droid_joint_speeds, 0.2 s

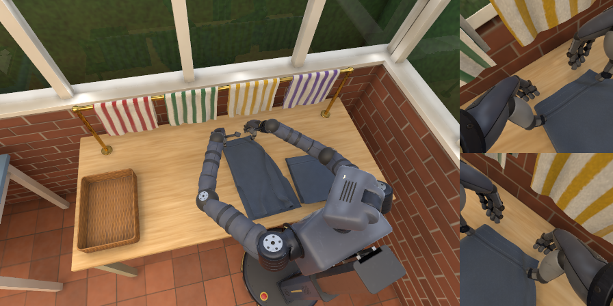R joints 55 13 -50 70 30 -67 46, 692 -41 50, 0 21 -98, 100 0 0, 45, tips 15 17 124, 21 76 125, 4 77 125, -13 77 121, -27 79 109. L joints 69 25 -73 62 67 -49 24, 710 102 50, -6 -20 -98, -96 28 0, 45, tips 15 -17 125, 21 -77 126, 4 -77 125, -13 -78 122, -27 -79 109. Torso joints 660. Base. Camera 15 445 1273, 43 -24 -87, -43 -90 3

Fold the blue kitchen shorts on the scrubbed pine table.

[0.00, -0.05, -0.03, -0.06, -0.08, -0.04, 0.07, 0.53, 0.000, 0.000, 0.000, 0.000, 0.000, 0.000, 0.000, 0.000, 0.000, 0.000, 0.000, 0.000, 0.000, 0.000, 0.000, -0.01, -0.02, -0.03, 0.00, -0.11, 0.01, 0.13, 0.53, 0.000, 0.000, 0.000, 0.000, 0.000, 0.000, 0.000, 0.000, 0.000, 0.000, 0.000, 0.000, 0.000, 0.000, 0.000, 0.000, 0.000, 0.000, 0.00]
